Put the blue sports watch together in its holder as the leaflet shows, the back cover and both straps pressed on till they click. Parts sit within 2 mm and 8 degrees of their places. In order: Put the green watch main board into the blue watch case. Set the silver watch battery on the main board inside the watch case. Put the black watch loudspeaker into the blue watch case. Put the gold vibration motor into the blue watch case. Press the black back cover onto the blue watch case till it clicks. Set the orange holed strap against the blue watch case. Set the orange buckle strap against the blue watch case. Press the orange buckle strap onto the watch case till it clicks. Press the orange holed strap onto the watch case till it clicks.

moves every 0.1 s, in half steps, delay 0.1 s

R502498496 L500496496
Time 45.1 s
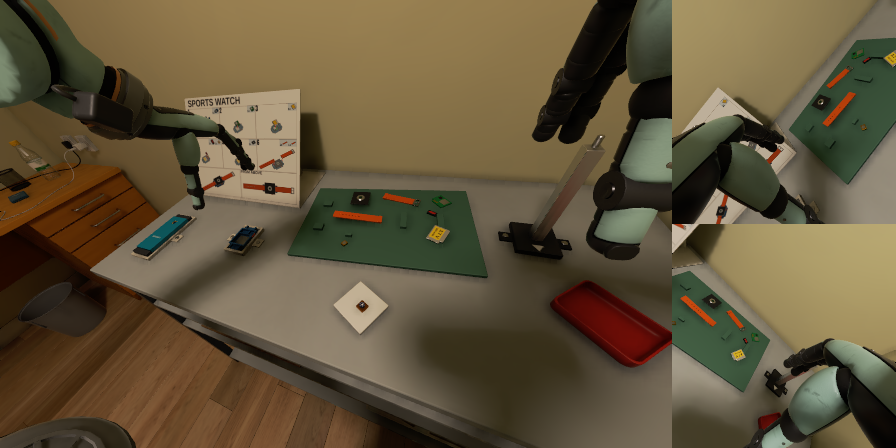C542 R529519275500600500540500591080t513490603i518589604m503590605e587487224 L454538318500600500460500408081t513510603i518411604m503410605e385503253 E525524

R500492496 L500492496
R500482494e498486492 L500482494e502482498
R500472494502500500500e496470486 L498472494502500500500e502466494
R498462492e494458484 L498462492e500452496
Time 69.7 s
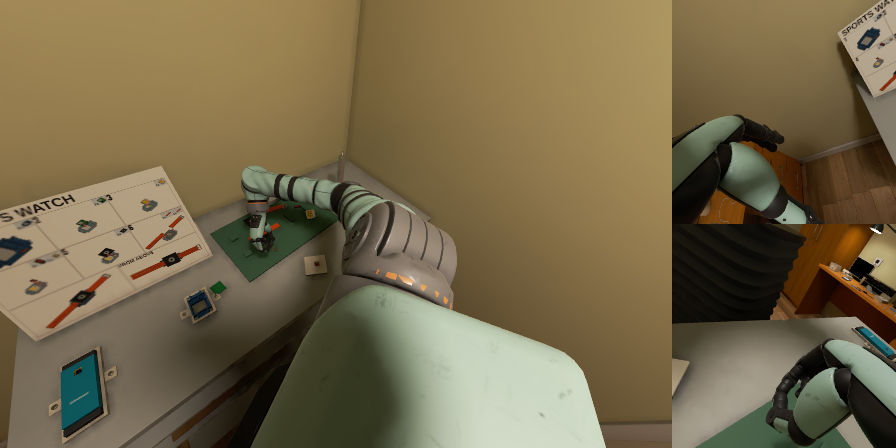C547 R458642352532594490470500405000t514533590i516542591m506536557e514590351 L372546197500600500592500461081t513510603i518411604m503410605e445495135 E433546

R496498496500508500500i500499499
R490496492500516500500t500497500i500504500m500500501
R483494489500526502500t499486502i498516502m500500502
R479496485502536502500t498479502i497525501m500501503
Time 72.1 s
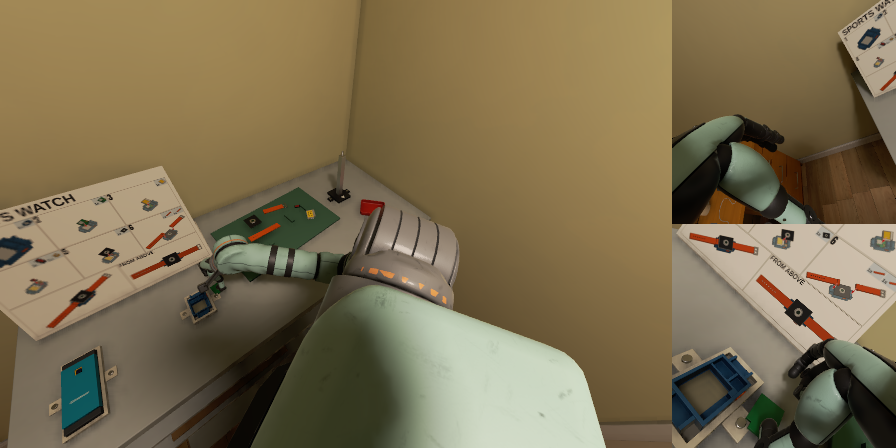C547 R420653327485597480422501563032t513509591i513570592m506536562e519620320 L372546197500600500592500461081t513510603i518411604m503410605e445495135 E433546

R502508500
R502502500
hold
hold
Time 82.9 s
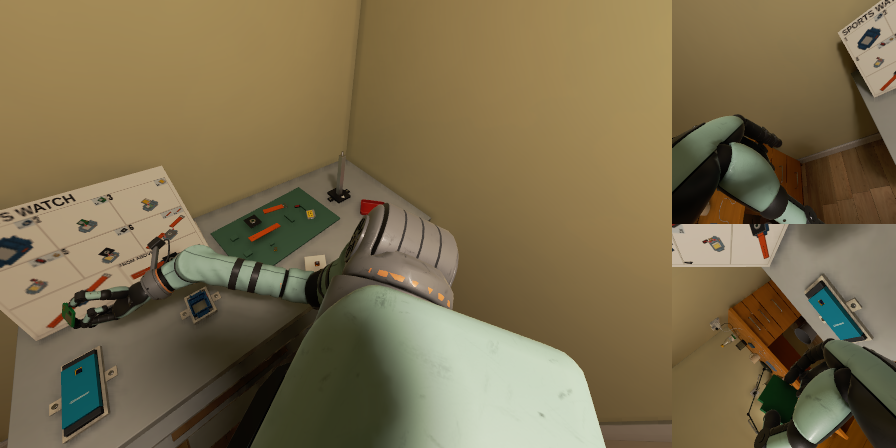C547 R389605286435446447456584468021t514515591i514562592m506537556e501622309 L372546197500600500592500461060t513511603i513412604m505463563e445495135 E433546

L493502476508494500500
L488506464514490497500e492536458
L484512455520490495500e488554447
L480524451524488493500e485566441
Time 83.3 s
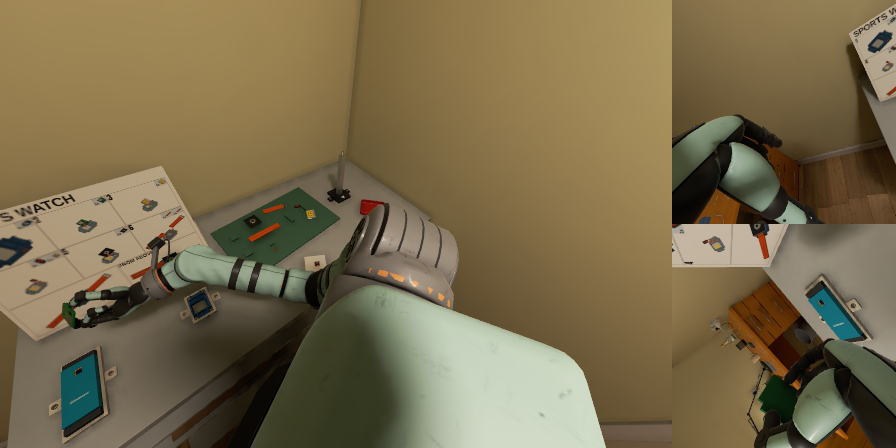C547 R389605286435446447456584468021t514515591i514562592m506537556e501622308 L369547191501600509594502466060t513511603i513412604m505463562e445500129 E433546

L480538453526488491500e481582441
L480552463528490489500e477598443
L483568479531490485500e470616451
L486580499533494482500e466628463
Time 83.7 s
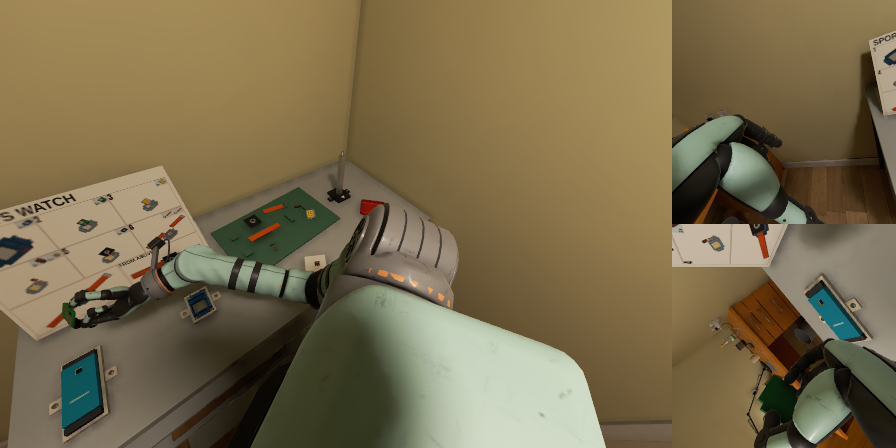C547 R389605286435446446456584468021t514515591i514562592m506537556e501622309 L365557182507595530597502474060t513511603i513412604m505463562e441519116 E433546

L489592527535500482500e461640482
Re500500502 L488596555537504484500e456650504
L484594585543508486500
L487590613548510490500
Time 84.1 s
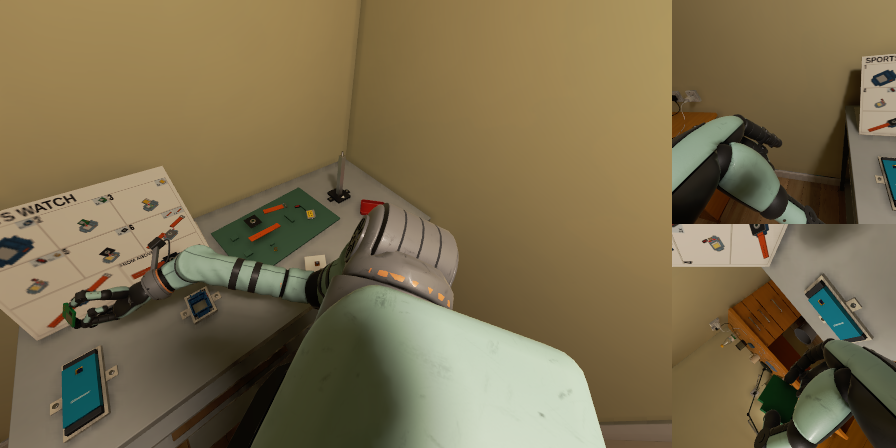C547 R389605286435446447456584468021t514515591i514562592m506537556e501622309 L361578191518581556596497473060t513511603i513412604m505463562e433549112 E433546

L498584638548514492500
L513574658544516494500e462626590
L532560669540516496500e469606602
L550544674536518496500e477592609
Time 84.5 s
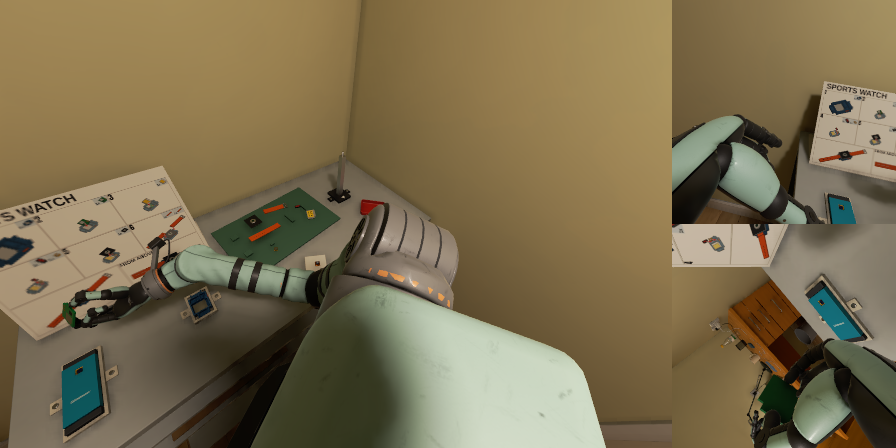C547 R389605286435446447456584468021t514515591i514562592m506537556e501622309 L361596223530557577592503462060t513511603i513412604m505463562e423580127 E433546

L564530669530518499500e483578613
L571516657526518501500e491562609
L574504639522516501500e496546598
L571496617518514501500e500532584
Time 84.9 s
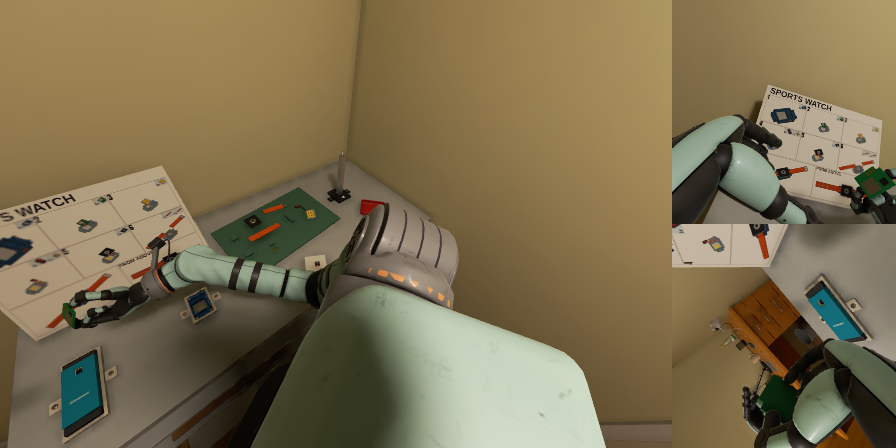C547 R389605286435446447456584468021t514515591i514562592m506537556e501622309 L374601260542539582586512450060t513511603i513412604m505463562e418597150 E433546

L562494589514512501500e503522568
L547492562510508500500e504514550
L528494537506504500500e501508530
L513496513
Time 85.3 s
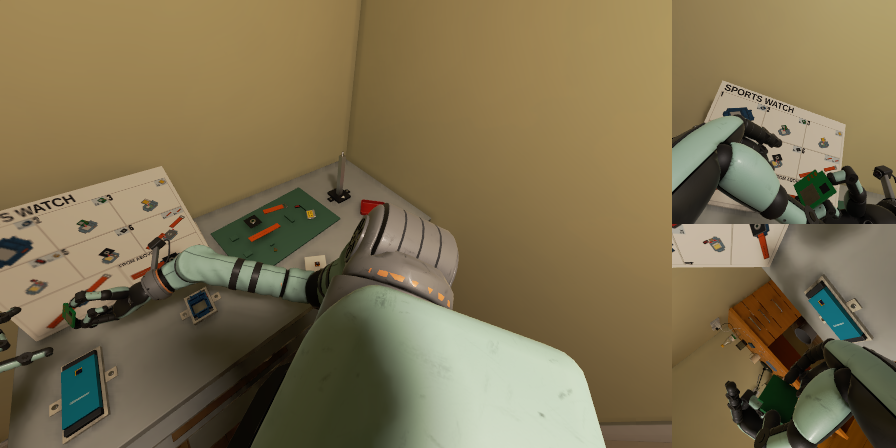C547 R389605286435445447456584468021t514515591i514562592m506537556e501622309 L385600278549531581581517445060t513511603i513412604m505463562e417602165 E433546

hold
hold
hold
hold
hold
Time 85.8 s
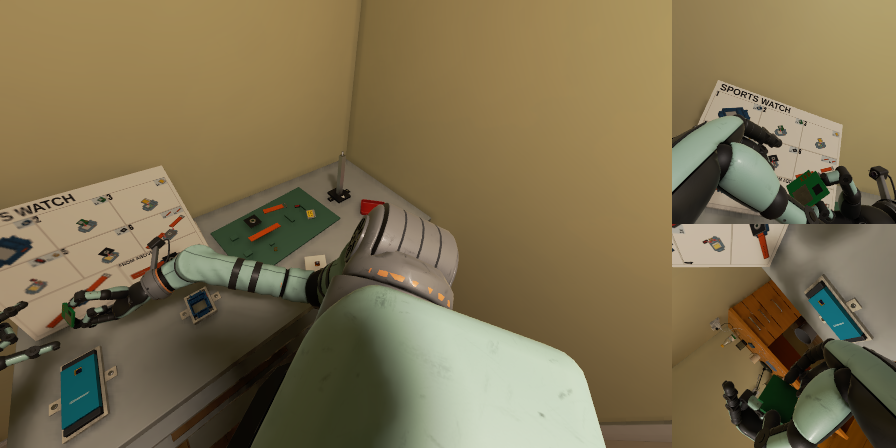C547 R389605286435446447456584468021t514515591i514562592m506537556e501622309 L386600279549531582581518445060t513511603i513412604m505463562e417602167 E433546

L502496498
L504494498
hold
hold
L504498502t500499501i500502501
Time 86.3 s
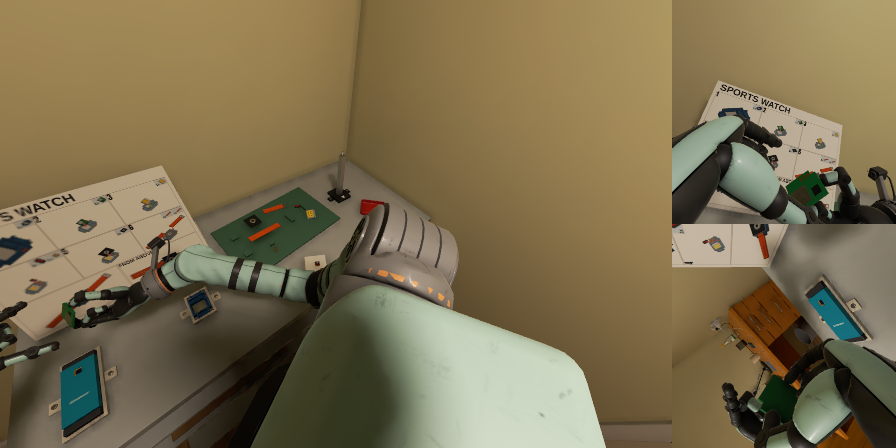C547 R389605286435446447456584468021t514515591i514562592m506537556e501622309 L386600279549531582581518445060t513511603i513412604m505463562e417602166 E433546

L504500504t500493501i500507500
L506502506t500490499i500512494
L506504508t500488494i500512489
L508504510i500510487
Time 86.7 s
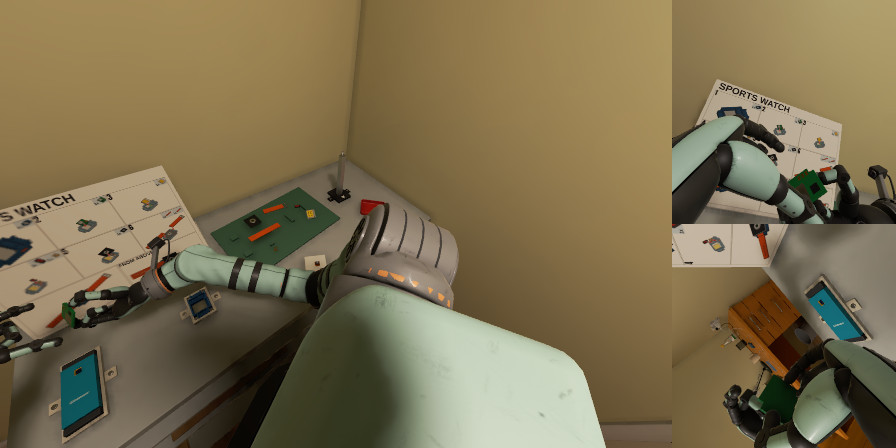C547 R389605286435446447456584468021t514515591i514562592m506537556e501622309 L386601280549531582581518445048t512504603i513424602m505463562e417603167 E433546

L508502510i500508492
L508504510t497502492i500503496
L508504508i500502499
L508504508t499500488
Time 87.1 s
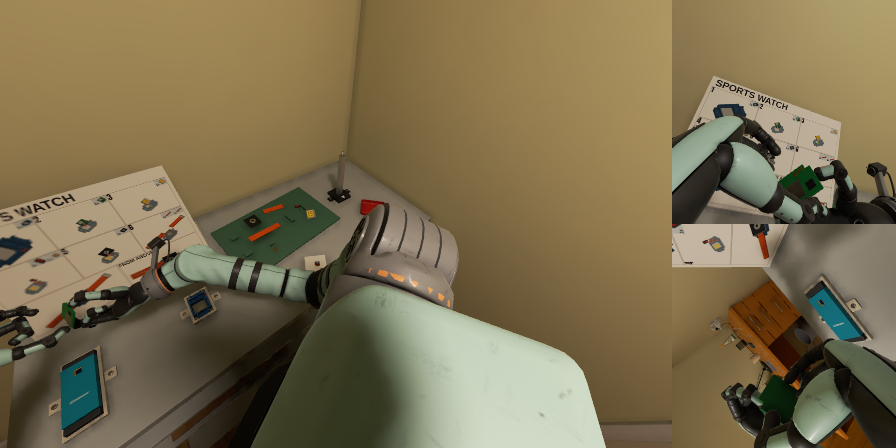C547 R389605286435446447456584468021t514515591i514562592m506537556e501622309 L388602283549531582581518445032t514493601i513433591m505463562e418603169 E433546

L508504510t499498493
L508504510t499496495
L508504510t500495497
L506504508t500498500i500502500
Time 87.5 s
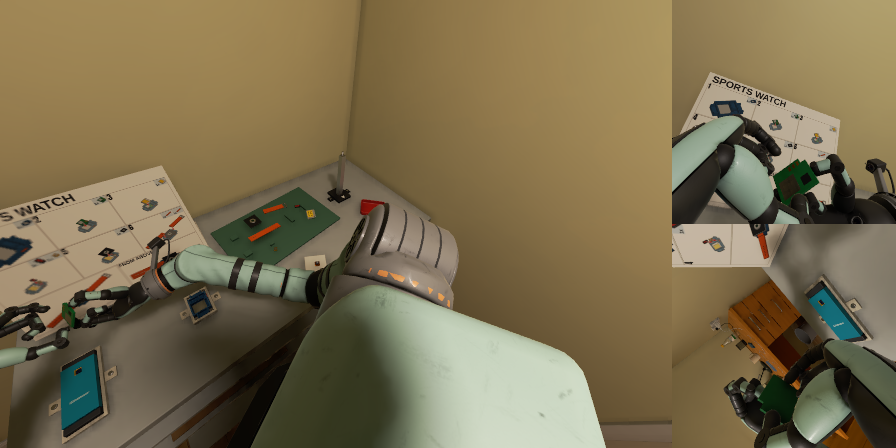C547 R389605286435446447456584468021t514515591i514562592m506537556e501622309 L389604285549531582581518445029t513490591i513434591m505463562e418604171 E433546

L506502506t500498500i500501500
L506502506
L506500506i500499500
hold
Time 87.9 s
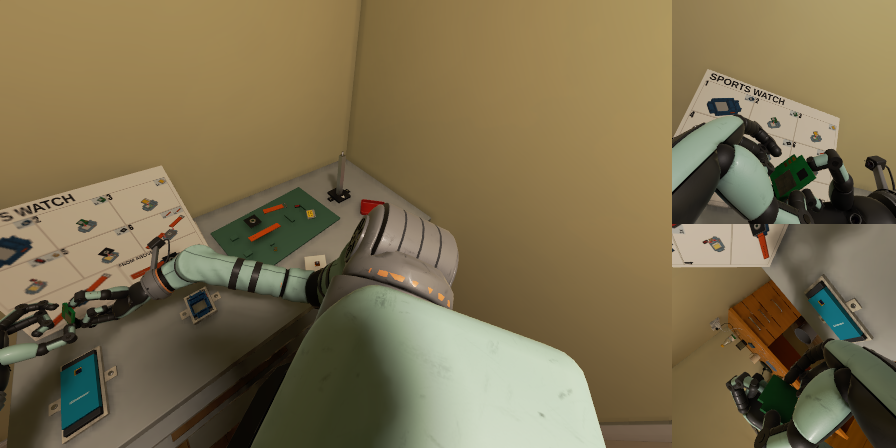C547 R389605286435446447456584468021t514515591i514562592m506537556e501622309 L390605287549531582581518445026t513488591i513435591m505463562e419605172 E433546

L504498500
hold
L502498500
hold
hold
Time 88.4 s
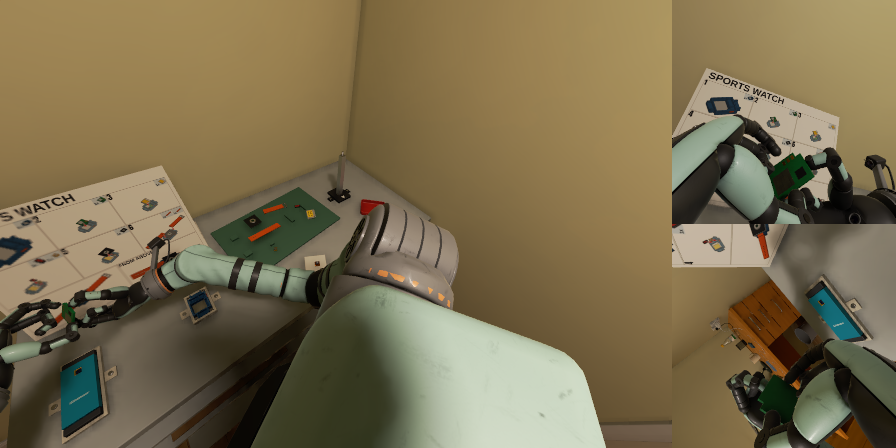C547 R389605286435446447456584468021t514515591i514562592m506537556e501622309 L390605287549531582581518445026t513487591i513434591m505463562e419605173 E433546

Lt500497500i500503500
Lt501495500i501505500
hold
Li501505500
Li500505500
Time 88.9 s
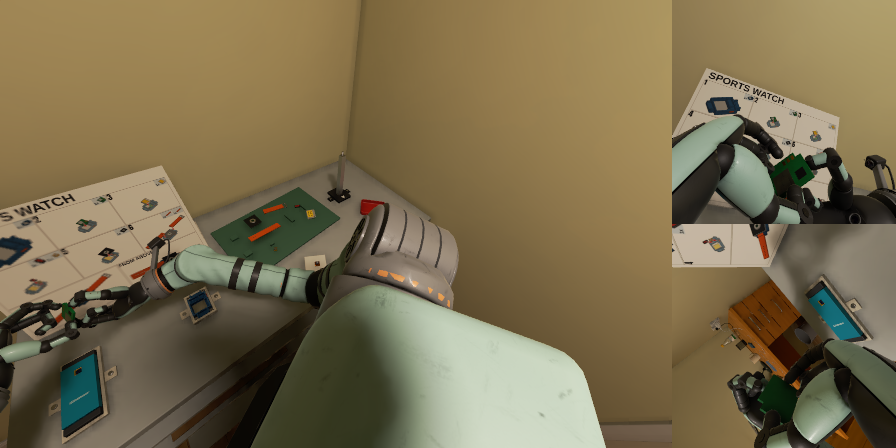C547 R389605286435446447456584468021t514515591i514562592m506537556e501622309 L390605287549531582581518445020t514483591i514438591m505463562e419605173 E433546

Li500505500
Lt499503499i500505500
Lt500499499i500501499
Lt500496499i500503498m500500498
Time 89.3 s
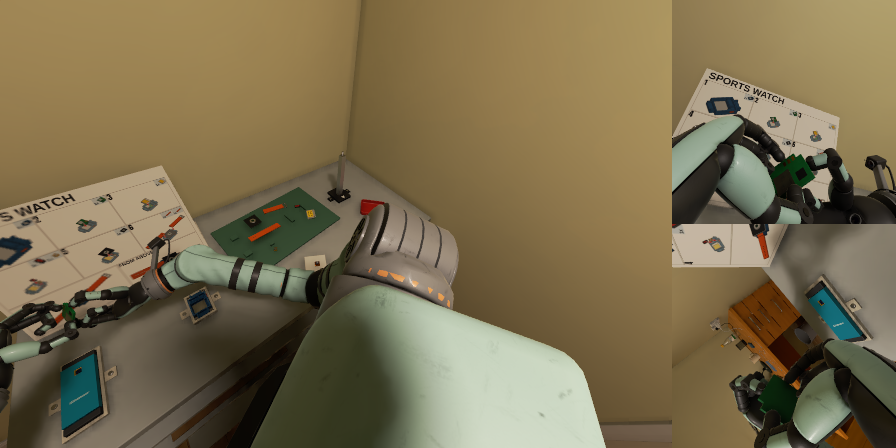C547 R389605286435446447456584468021t513515591i514562592m506537556e501622309 L390605287549531582581518445018t513484590i514443592m505463562e419605173 E433546

Ri501496498 Li501503498m500500497
Lt500495499i501506498
Rt499502499 Lt500494498i501507498m500500497
hold
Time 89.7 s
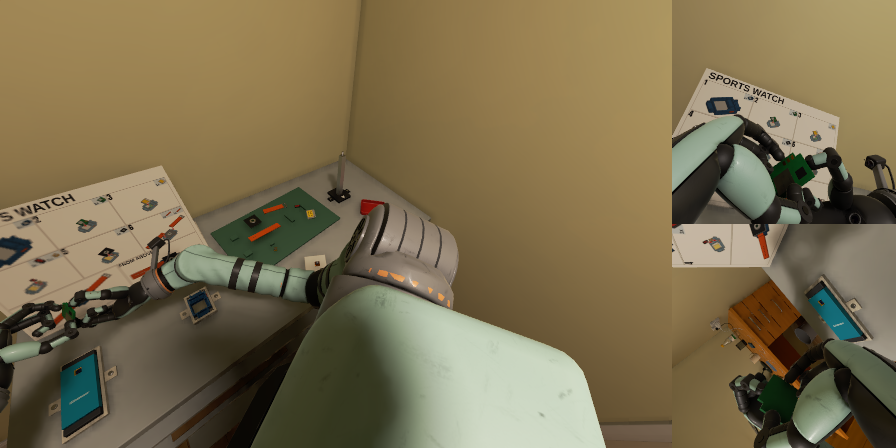C547 R389605286435446447456584468021t514515591i514562592m506537556e501622309 L390605287549531582581518445017t514482591i514441591m505463559e419605173 E433546

Lt500496498i501506498m500500497
Lt500498499i500504499
Lm500500498
hold
Li501504499
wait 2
Rt500501500i500498500
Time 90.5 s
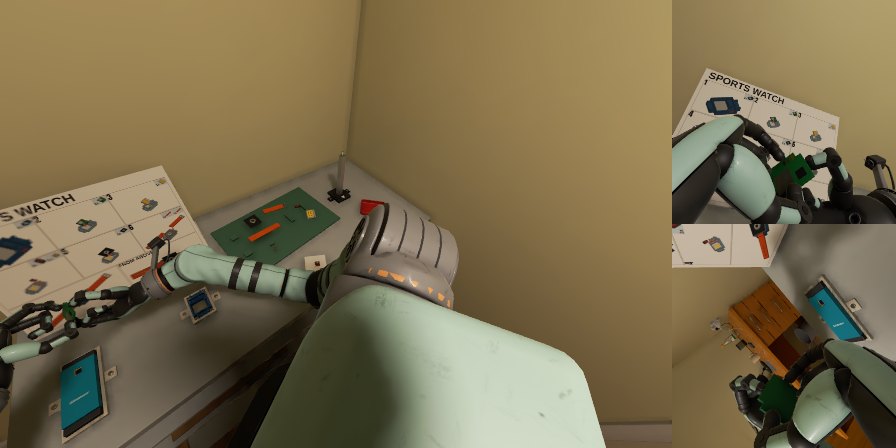C547 R389605286435446447456584468021t514515591i514562592m506537556e501622309 L390605287549531582581518445017t514482591i514441592m505463555e419605173 E433546

Rt501500500i499500500
Rt500499500i500501500
Rt500498500i500502500
Rt499497500i500503500
Rt499496500i500503500
